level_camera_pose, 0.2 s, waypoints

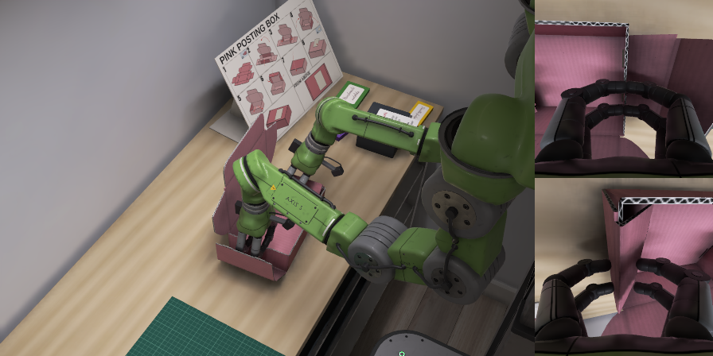R 52 1244 1099, -40 91 -8, -34 -23 -91, 29, tips 18 -22 129, 18 23 129, -18 21 128, -18 -21 129. L -28 1228 904, 1 100 0, -42 0 -91, 0, tips 18 7 129, 18 -3 128, -18 -5 129, -18 5 128. Base. Camera 1287, 0 74 67, 100 0 0
R513811525460591492466477409029t500500500i500500500m500500500r500500500 L493807476501600500458500409000t500500500i500500500m500500500r500500500 B500500500

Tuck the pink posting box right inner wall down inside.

R512813526455589508463489408021t500503500i500494499m500495499r500506498 L493809476501600499458500409000t500483487i500524481m500524481r500477483
